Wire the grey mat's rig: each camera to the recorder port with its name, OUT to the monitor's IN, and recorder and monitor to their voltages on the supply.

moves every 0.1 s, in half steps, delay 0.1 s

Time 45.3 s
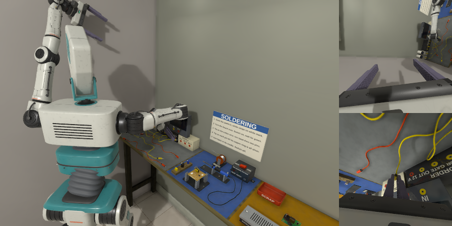C520 R518663555560580506506488599010e525586497 L400475551566545560489585449128e351514481

R456498557512442502500
R456502557513444503500
R457506556513444506500
R464512551511448506500
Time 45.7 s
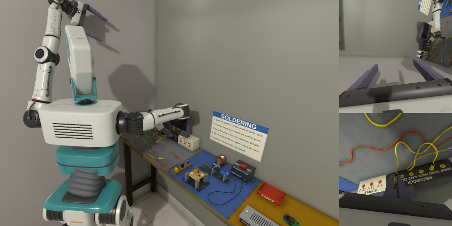C520 R508662567549578538464479591010e527584494 L400475551566545560489585449128e351514481

R470518543508456506500
R478520534506468505500
R491518524503482503500
R499514514502492501500
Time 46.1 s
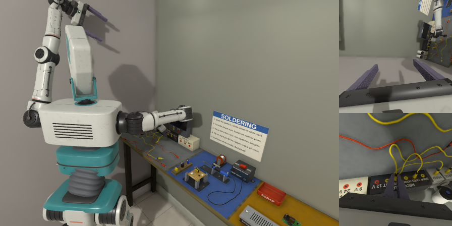C520 R501666577530577556437472573010e530586490 L401475551566545560489585449128e351514481

R501510508
hold
hold
R500500500
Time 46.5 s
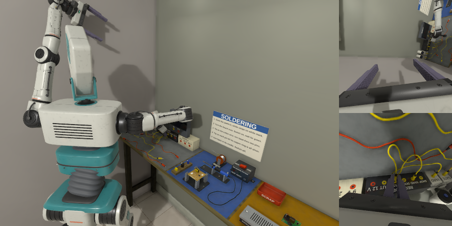C520 R501668579528577558435471570010e530587490 L400475551566545560489585449128e351514481

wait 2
R503500503
R506500505
R508500506
R509500508
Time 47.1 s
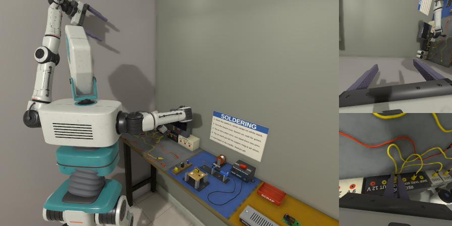C520 R502668580528577558435471570010e530587490 L400475551566545560489585449128e351514481

R511500512
R516500515
R522498518
R525498523
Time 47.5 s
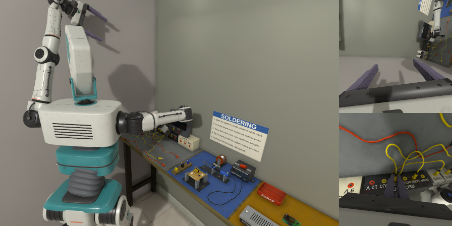C520 R504668582527577557435471570010e530587490 L400475551566545560489585449128e351514481

R531500528
R533498529
R534498531
R533498529
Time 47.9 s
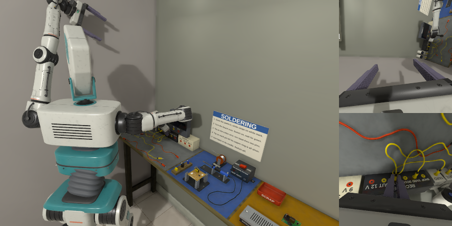C520 R505668582525579556435471570010e530587490 L400474550566544560489586449128e351514481

R518498512 L508504509
R503498500
R498498496e499496502
hold
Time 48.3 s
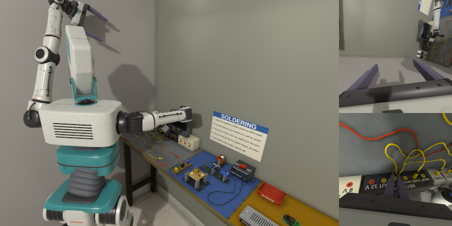C520 R505668582527577557435471570010e530587490 L401475551566545560489585449128e351514481

hold
hold
R500500500500500500500 L498500499
hold
hold
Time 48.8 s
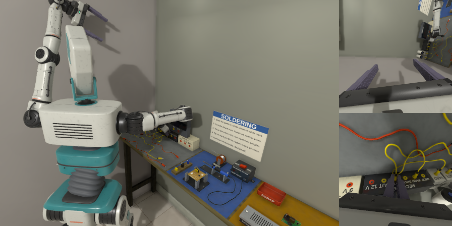C520 R505668582527577558435471570010e530586490 L401475551566545560489585449128e351514481

L500500500
R498500499500500500514
hold
hold
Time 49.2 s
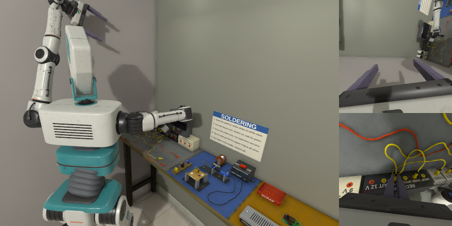C520 R505668582527577558435471570011e530586490 L401475551566545560489585449128e351514481

hold
R501498498
R498484490500502500500
R492466481
